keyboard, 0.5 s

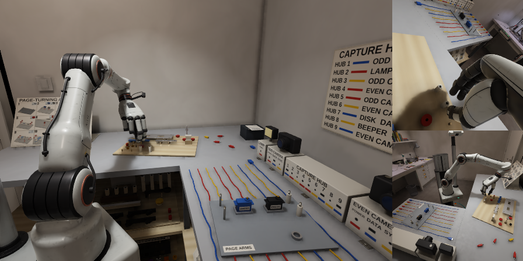R -294 295 917, 1 100 -1, 60 -1 -80, 22, tips 21 45 177, 34 88 179, 9 88 178, -14 57 93, -31 55 85. Base. Camera 380, 0 27 96, 100 0 0

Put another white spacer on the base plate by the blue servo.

> a4 f6 w2
